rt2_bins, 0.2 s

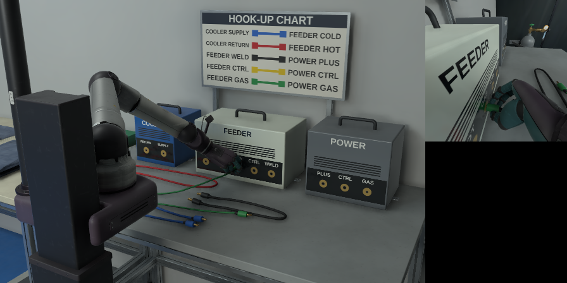R 688 -38 881, 59 -6 -80, -9 -100 1, 10, tips 12 34 123, 25 58 125, 3 61 125, -10 42 56, -22 41 51. Base. Camera -830 -843 1547, 82 48 -31, 50 -86 -2

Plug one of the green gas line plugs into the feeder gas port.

0 128 128 128 128 128 128 254 128 128 128 128 128 128 128 128 128 128 128 128 128 128 128 128 128 128
